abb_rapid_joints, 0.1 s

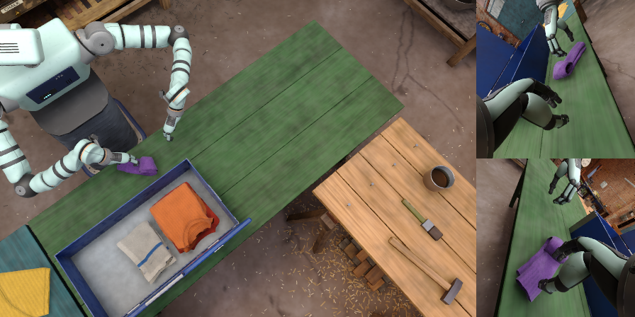R joints 63 27 -45 111 76 -100 54, 475 34 52, -2 -3 -100, 61 79 -3, 49, tips 13 9 104, 18 70 105, 3 72 105. L joints 40 71 -21 113 111 -77 2, 493 250 72, 1 0 -100, -51 86 0, 24, tips 13 -21 104, 18 -58 106, 3 -58 105. Torso joints 158. Base. Camera 1084 81 1470, -23 21 -95, 63 77 2
T_ROB_R: MoveAbsJ [63.5,27.1,-44.9,111.0,76.4,-99.6,53.8], vmax, fine, tool0;
T_ROB_R: g_MoveTo 49.4;
T_ROB_R: Set_thumb [12.9,9.0,104.4];
T_ROB_R: Set_index [17.7,69.9,105.0];
T_ROB_R: Set_middle [3.1,72.1,104.8];
T_ROB_L: MoveAbsJ [40.1,71.1,-20.5,113.3,110.7,-77.2,1.6], vmax, fine, tool0;
T_ROB_L: g_MoveTo 24.2;
T_ROB_L: Set_thumb [12.6,-21.1,104.2];
T_ROB_L: Set_index [18.2,-57.7,105.8];
T_ROB_L: Set_middle [3.5,-58.1,105.0];
Set_torso [158.4];
Set_base [0.0,0.0,0.0];

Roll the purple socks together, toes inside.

T_ROB_R: MoveAbsJ [67.2,26.5,-45.6,108.7,80.9,-103.1,56.3], vmax, fine, tool0;
T_ROB_R: g_MoveTo 47.9;
T_ROB_R: Set_thumb [11.9,9.0,104.4];
T_ROB_R: Set_index [17.7,69.5,105.0];
T_ROB_R: Set_middle [3.1,70.1,104.9];
T_ROB_L: g_MoveTo 24.0;
T_ROB_L: Set_thumb [12.5,-20.9,104.2];
T_ROB_L: Set_index [18.1,-57.6,105.7];
T_ROB_L: Set_middle [3.5,-58.2,105.3];
Set_base [0.0,0.1,0.0];
